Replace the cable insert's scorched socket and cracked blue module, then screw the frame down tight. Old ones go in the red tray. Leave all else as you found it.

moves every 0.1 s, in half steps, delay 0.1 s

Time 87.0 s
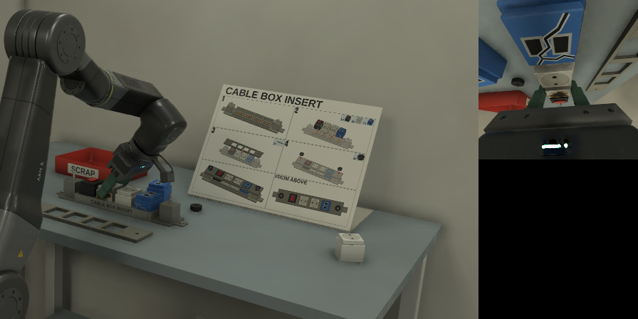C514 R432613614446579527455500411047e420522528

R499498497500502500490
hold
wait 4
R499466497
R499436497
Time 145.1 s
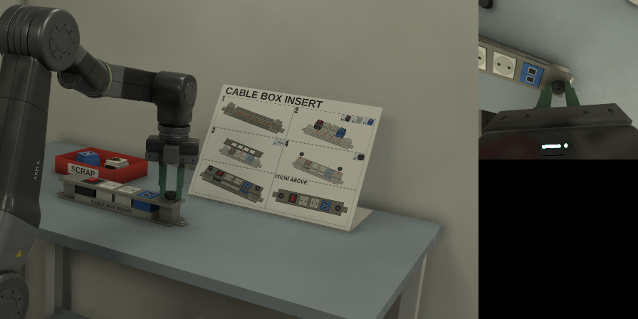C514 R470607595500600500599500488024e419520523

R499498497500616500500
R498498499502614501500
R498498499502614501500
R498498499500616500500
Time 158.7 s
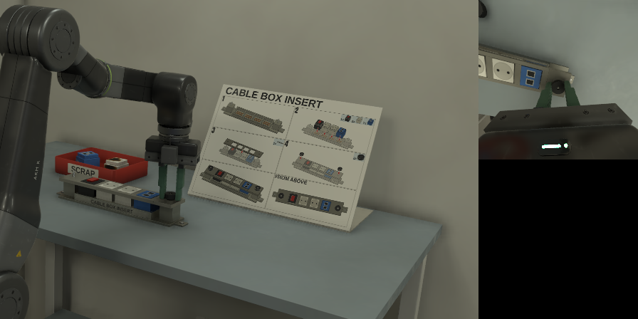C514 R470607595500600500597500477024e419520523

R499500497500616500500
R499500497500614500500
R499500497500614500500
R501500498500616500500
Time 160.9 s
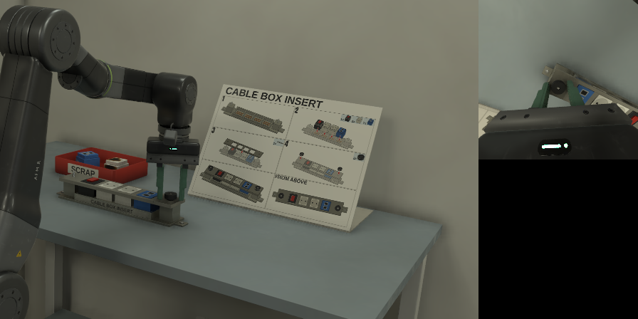C514 R470608595500600500400500491035e419520523

R498498499502386501500
R499498497502386501500
R499498497500386500500
R499500497501384498500
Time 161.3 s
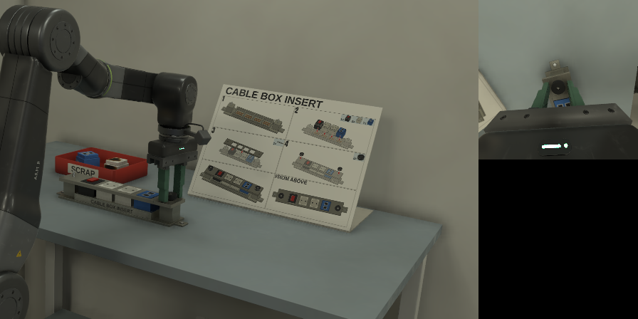C514 R470608595500600500440500420035e419520523

R499500497500384500500
R499498497500386500500
R501498498500386500500
R499498497500386500500
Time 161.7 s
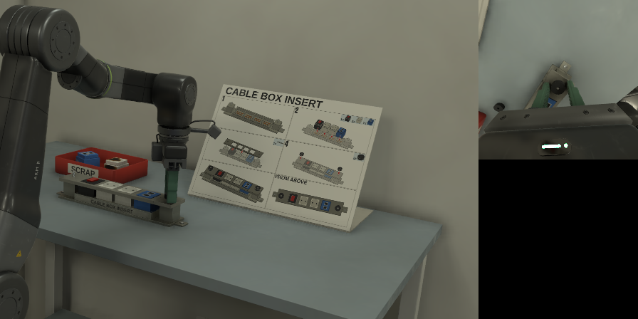C514 R470608595500600500530500405035e419520523

R499498497500386500500
R499498497501384498500
R501498498501384498500
R501498498500386500500
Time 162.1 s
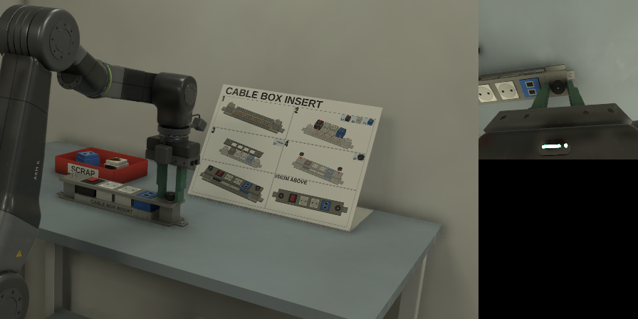C514 R470608595500600500592500460035e419520523

R501500498500386500500
R501500498500384500500
R499498497500384500500
R499498497501386498500
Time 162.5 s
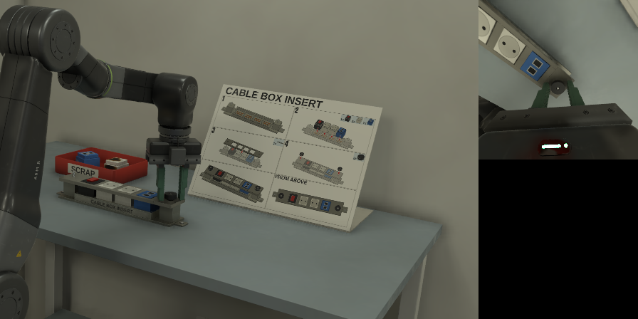C514 R470608595500600500591500542035e419520523

R501498498501386498500
R501498498500386500500
R500500500500386500500
R498500499501386498500
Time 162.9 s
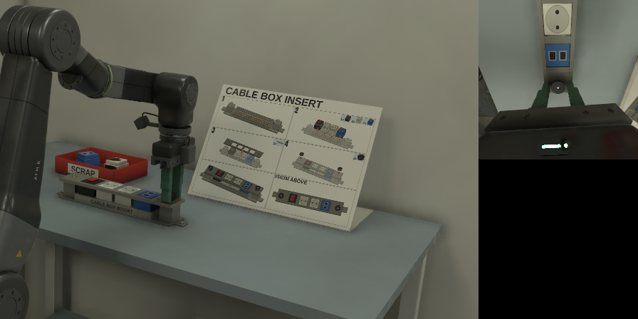C514 R470608595500600500539500592035e419520523

R499498497501384498500
R499498497500384500500
R500498500500392500465
R500498500500432500500
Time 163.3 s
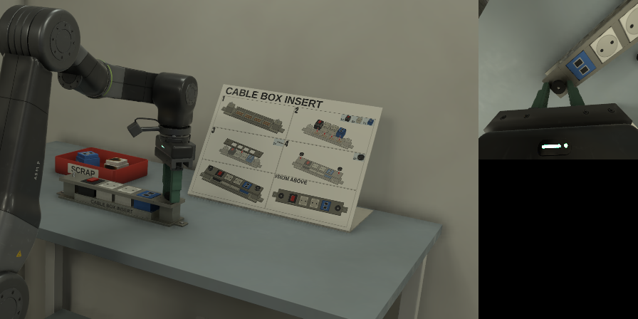C514 R470608595500600500457500590035e419520523

hold
R499500497
hold
R499500497500500500500
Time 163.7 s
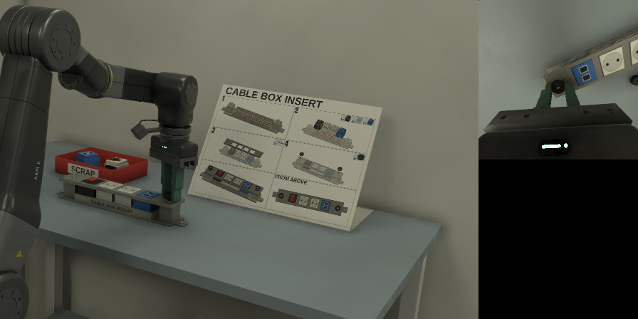C514 R470608595500600500432500573024e419520523

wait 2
R499500497500508500500
R499500497500546500500
R499500497500588500500
R499500497500610500500
R499500497500614500500
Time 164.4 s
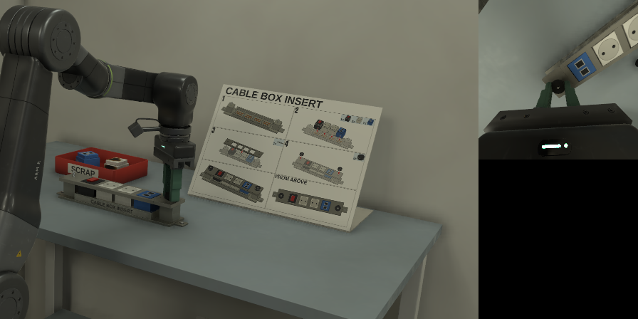C514 R470608595500600500459500591024e419520523

R499500497500616500500
R499500497500616500500
R499500497500614500500
R499500497500614500500
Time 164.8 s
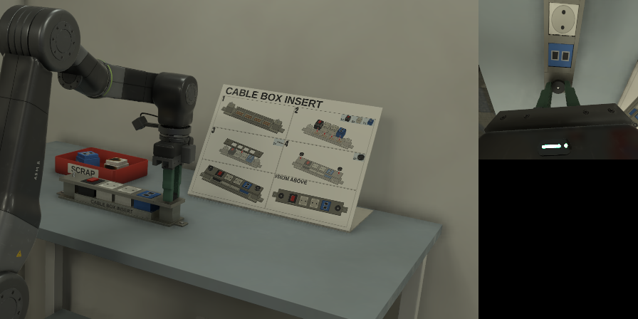C514 R470608595500600500542500591024e419520523

R499500497500614500500
R498500499500616500500
R498500499500616500500
R498500499500614500500
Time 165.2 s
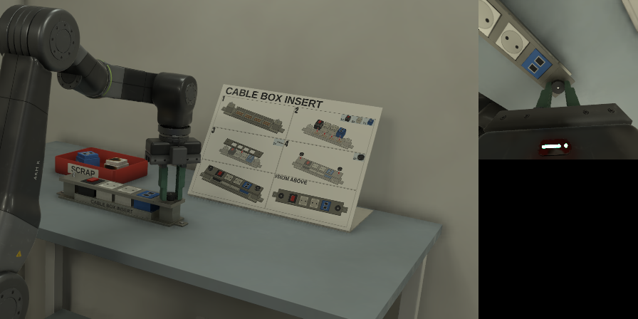C514 R470608595500600500596500529024e419520523

R500500500500614500500
R500500500500614500500
R500500500500614500500
R501500498500608500500
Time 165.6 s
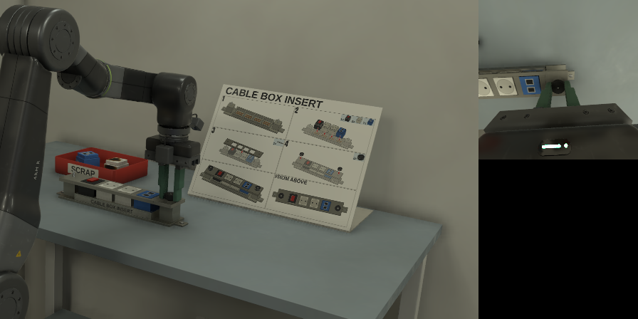C514 R470608595500600500586500448024e419520523

R501500498500568500500
R501500498500526500500
hold
hold
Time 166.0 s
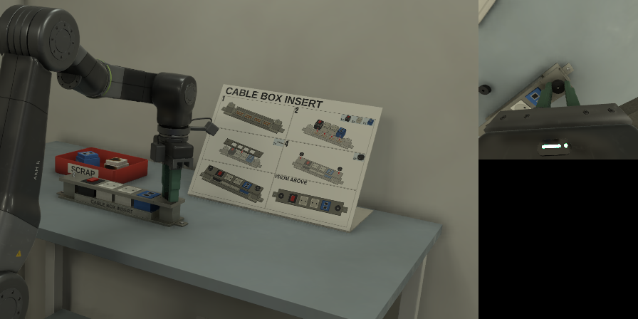C514 R469608595500600500549500413024e419520523

R501500498500526500500
R501500498500552500500
R501500498500562500500
R501500498500562500500
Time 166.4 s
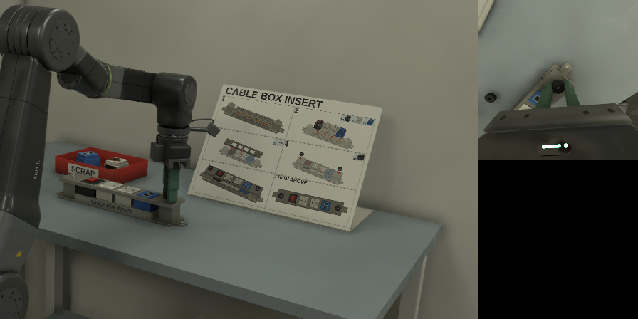C514 R469608595500600500532500405024e419520523

R501500498500564500500
R501500498500564500500
R501500498500564500500
R501500498500564500500
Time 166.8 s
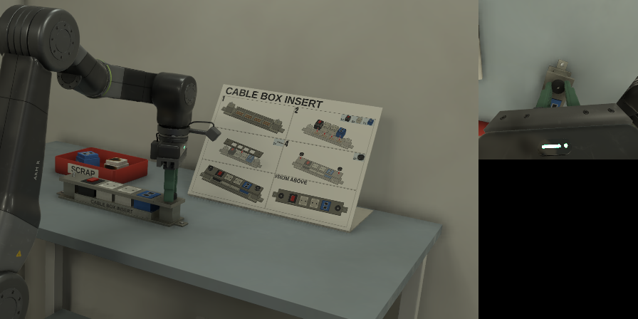C514 R469608595500600500487500401024e419520523

R502500497500566500500
R502500497500566500500
R502500497500566500500
R501500498500564500500
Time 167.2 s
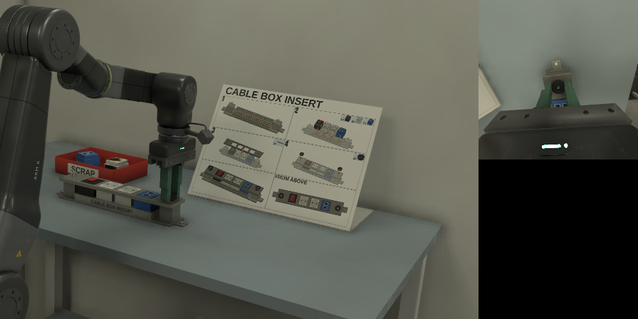C514 R470608595500600500445500417024e419520523

R501500498500542500500
R499500497500518500500
hold
hold
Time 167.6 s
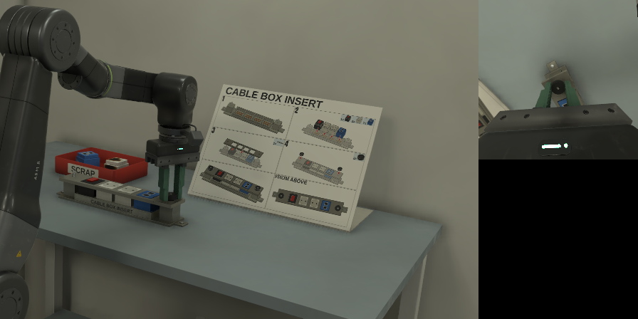C514 R470608595500600500424500436025e419520523

R499500497501504498517
hold
R499500497500502500500
hold
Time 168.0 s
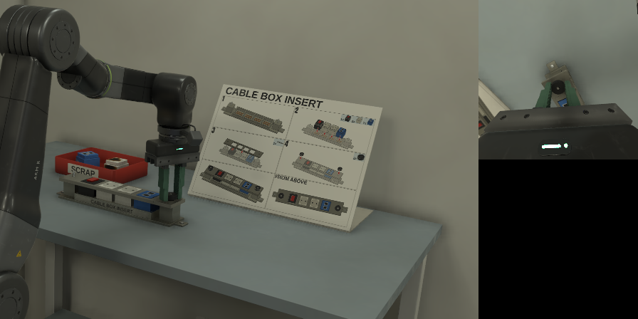C514 R470608595500600500423500436025e419520523

hold
hold
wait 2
R500476500
R497454501500496500500
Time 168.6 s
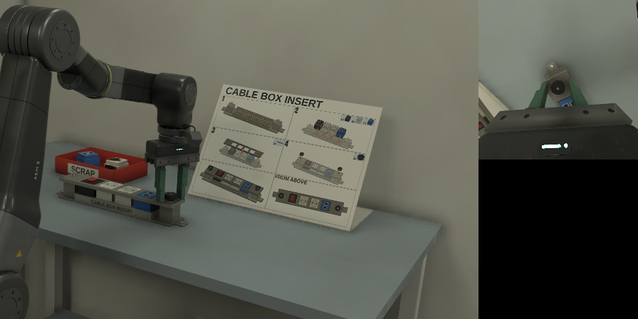C514 R470608595500600500423500437042e419520523

R488454509504468498500
R476468521507438495500
R462484526513420489500
R454494527519414483500
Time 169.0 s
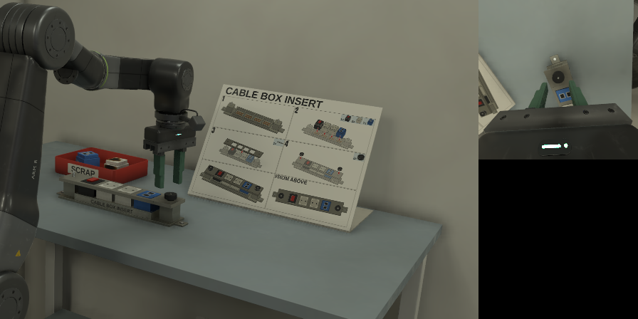C514 R467600597501600503439503421042e417519521

R448498525522412478500
R448498525520412474503
R445498526513410473500
R443500527506406474500
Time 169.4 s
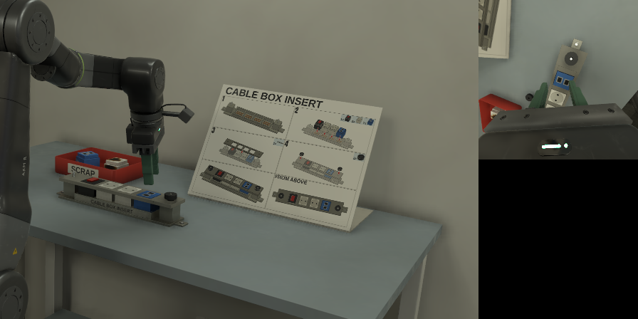C514 R457599603509597520500520402042e411516512

R443502529499402474500
R452502535494398475500
R470502547489398475500
R487502557486400476500
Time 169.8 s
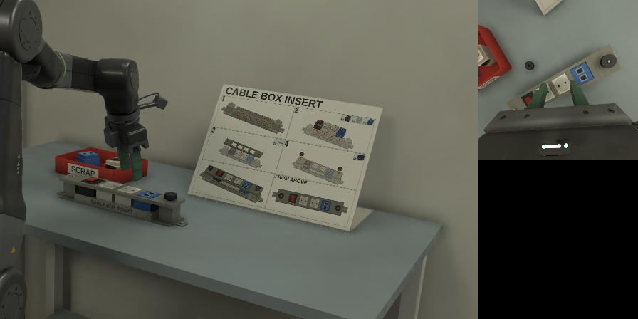C514 R445599610510595528568514428045e408516511

R495504560479404481500
R498504555473408487500
R499504553470410492500
R498506552473412496500
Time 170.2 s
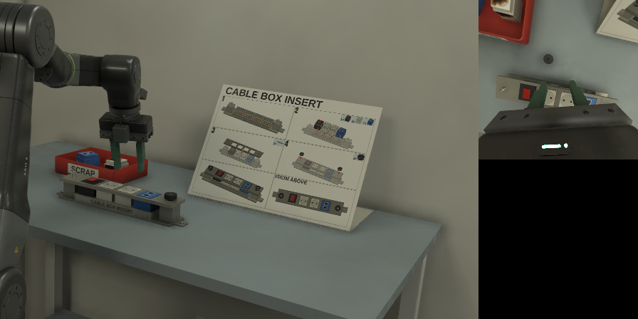C514 R443600623506598519599496490045e410520526

R496522551475418499500
R493540547480430502500
R491548534487458502500
R492544518496484500500
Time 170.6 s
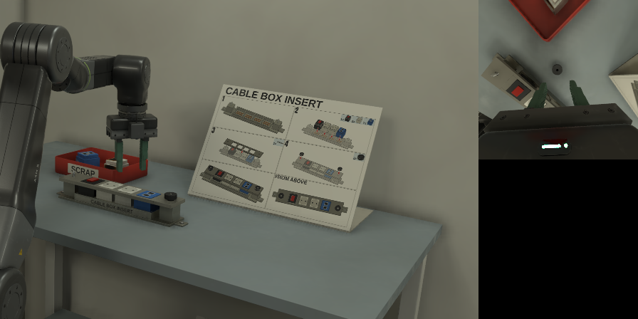C514 R442605634500600502588499548045e413529546

R495524504
hold
R499500497
hold
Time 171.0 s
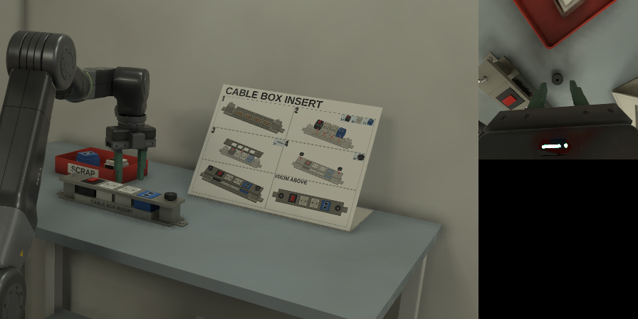C514 R441611636500600500584500555045e413532550

R498502499
R497520498
R497540498
R498540499
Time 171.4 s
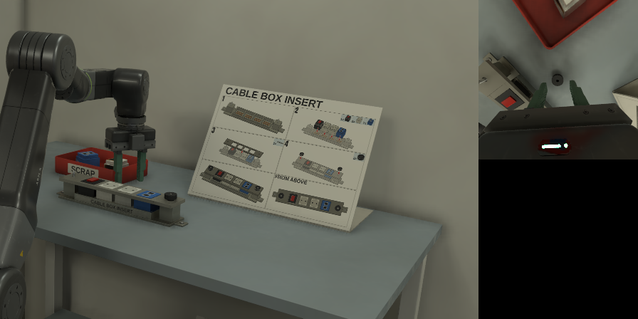C514 R441613636500600500584500554045e413532551

R499530497
R499514497
hold
hold
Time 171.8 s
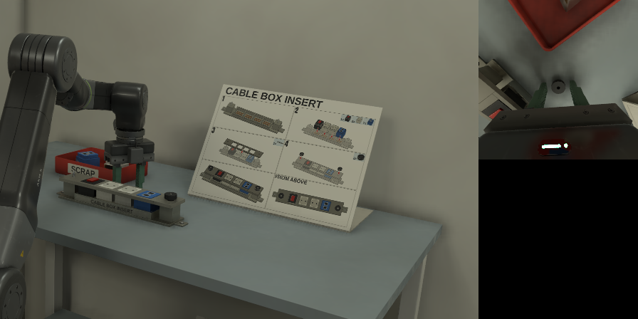C514 R440620636500600500584500554045e413533552

R501498498500500500460
R501498498500500500460
R499498497500500500460
hold
R498498499502500501467
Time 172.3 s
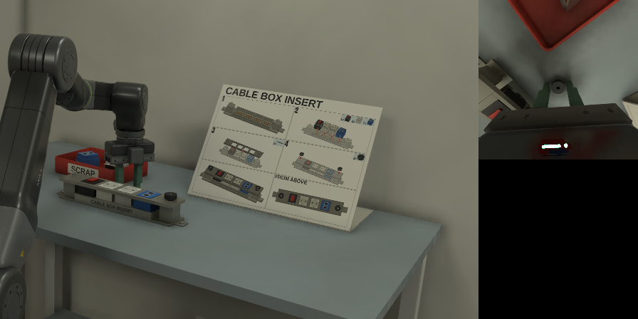C514 R441620636500600500584500554033e413533552

hold
R501498498500500500500
hold
hold
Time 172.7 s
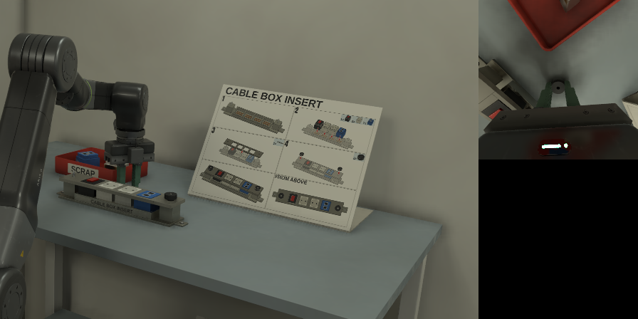C514 R441620636500600500584500554024e413533552

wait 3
R499486497
R499472497500494500500
R497458498500470500500
R493446496500440500500
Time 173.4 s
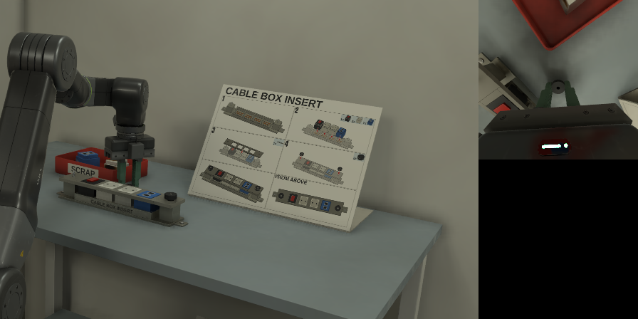C514 R441616636500600500582500558024e413533552

R490430494500414500500
R487422495500400500500
R479428492500394500500
R466444487500392500500
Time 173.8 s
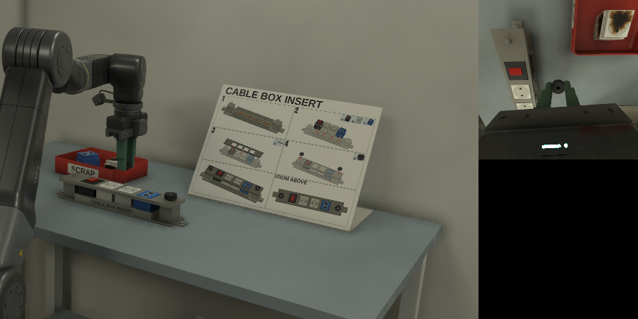C514 R438602636500600500530500595024e411531548

R447466480500392500500
R432484474500392500500
R424496472500392500500
R421500472500394500500
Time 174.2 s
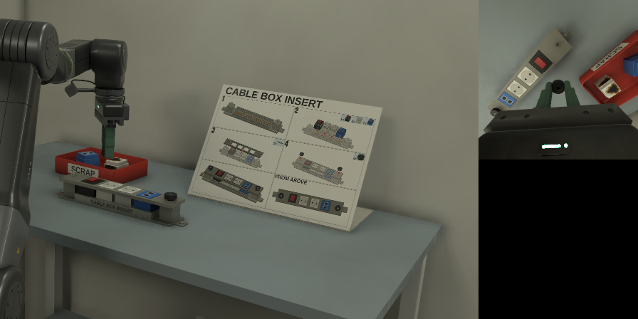C514 R426596632500600500453500588024e407527542

R421506472500396500500
R429514475500406500500
R456528481500440500500
R483538493500474500500
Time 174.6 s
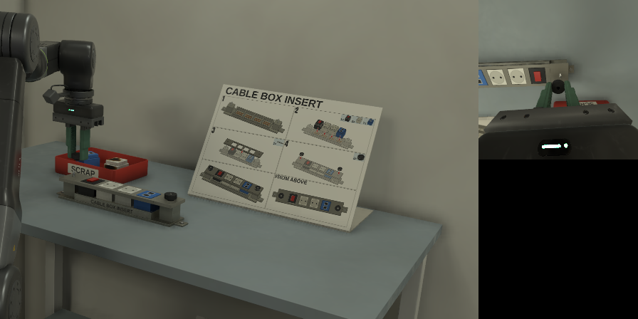C514 R410598626501600500407501536024e401524536

R498528499
hold
hold
hold
hold
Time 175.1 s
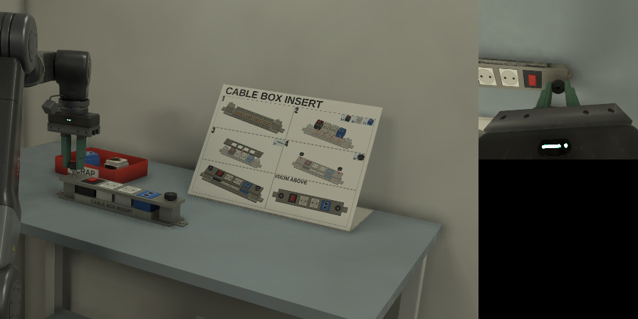C514 R410603626501600500405501531024e401524536

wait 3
R503500499
R504506500
R502510501
R500510500
R501510498
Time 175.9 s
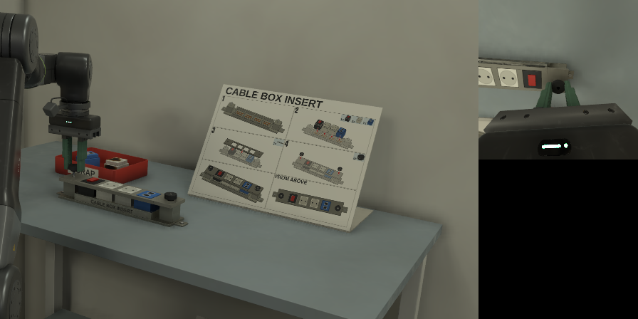C514 R410604626501600500405501531024e401524537

R501514498
R501510498
hold
hold
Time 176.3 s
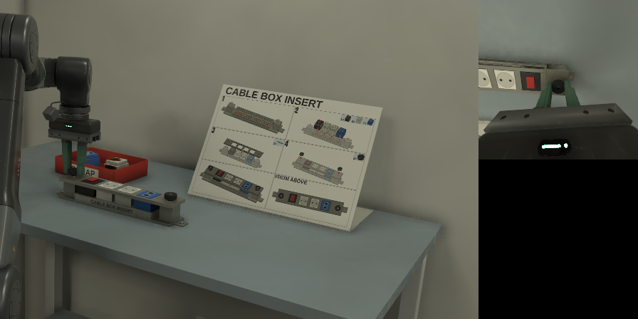C514 R410607626500600500405500531024e401524537

R501500498502546501500
R501500498502594501500
R501500498500614500500
R501500498502614501500
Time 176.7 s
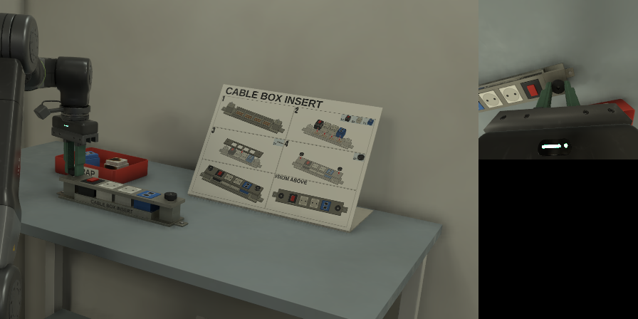C514 R410607626500600500427500568024e401524537

R501500498502614501500
R501500498502614501500
R501500498502616501500
R501500498502616501500
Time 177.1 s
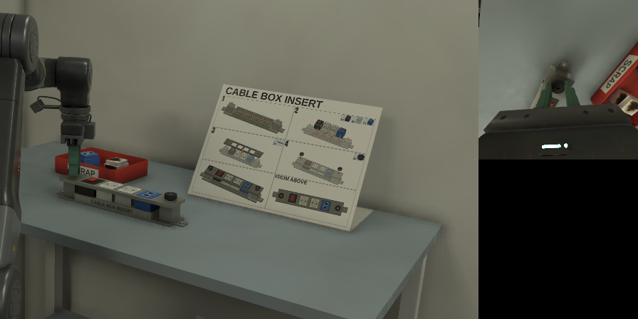C514 R410607626500600500502500600024e401524537

R501500498502614501500
R501500498502614501500
R500500500502616501500
R500500500502616501500
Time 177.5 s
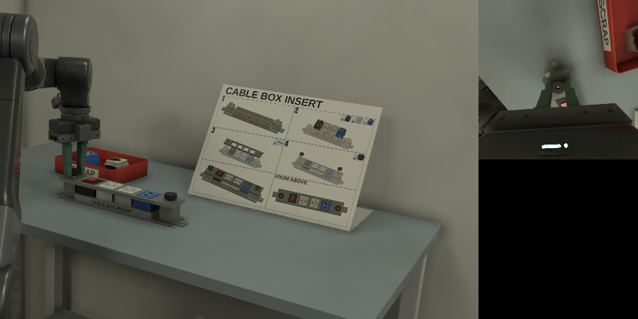C514 R410607626500600500576500565024e401524537

R500500500502614501500
R500500500502614501500
R500500500502616501500
R500500500501616498500
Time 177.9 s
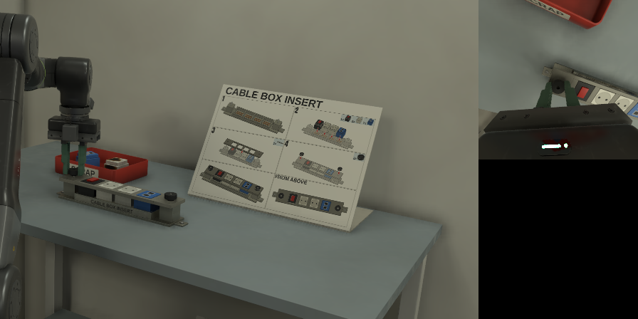C514 R410607626500600500599500486024e401524537

R500500500501614498500
R500500500502614501500
R502500501502616501500
R502500501500616500500
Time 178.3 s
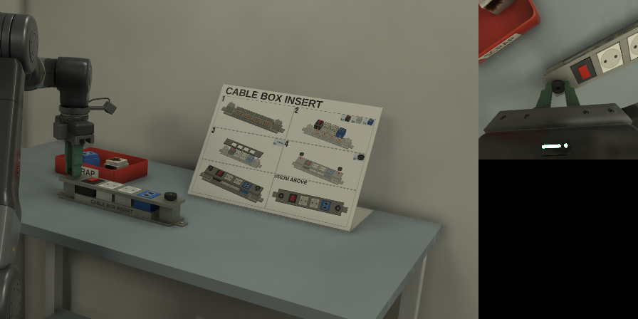C514 R410607626500600500555500416024e401524537

R502500501500614500500
R502500501501614498500
R502500501500616500500
R502500501500616500500
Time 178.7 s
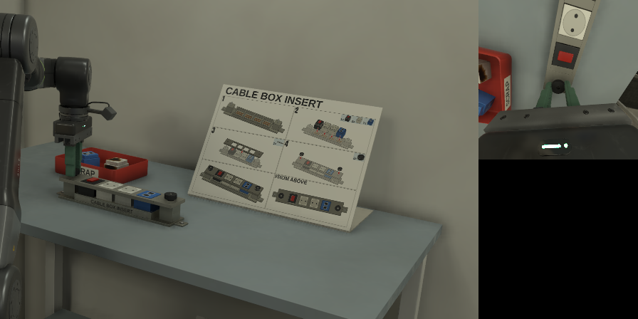C514 R410607626500600500474500403024e401524537

R502500501500614500500
R503500499500606500511
R503500499500568500500
R503500499500526500500
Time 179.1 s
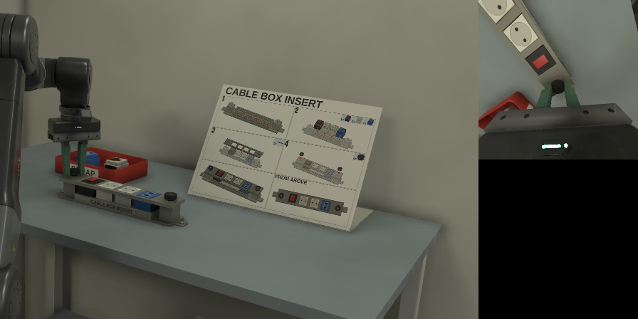C514 R410607626500600500413500450024e401525537

hold
hold
R499498497
hold
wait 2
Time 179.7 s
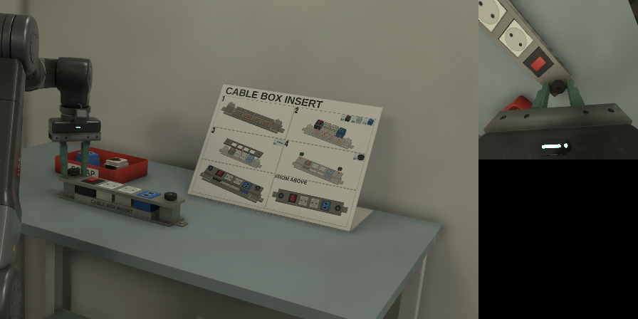C514 R410607626500600500411500454035e401525537

R501498498500454500500
R499498497501406498500
R499498497501386498500
R499498497500386500500
